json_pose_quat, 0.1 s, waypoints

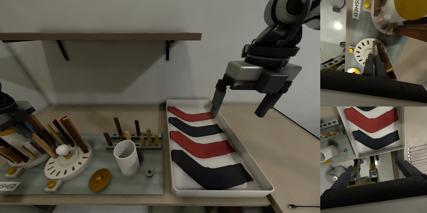R 353 -197 375, 0 0 -100, 0 -100 0, 110. L 399 523 216, 0 0 -100, 100 2 0, 7. Base. Camera 128 2 548, 82 2 -58, 2 -100 0
{"right": {"position": [0.353, -0.197, 0.375], "rotation": [0.000, -1.000, 0.000, 0.000], "gripper": 0.110}, "left": {"position": [0.399, 0.523, 0.216], "rotation": [0.002, 0.702, 0.713, 0.000], "gripper": 0.007}, "base": [0.000, 0.000, 0.000]}

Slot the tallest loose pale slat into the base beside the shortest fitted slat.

{"left": {"position": [0.399, 0.526, 0.210], "rotation": [0.001, 0.705, 0.709, -0.004], "gripper": 0.000}}
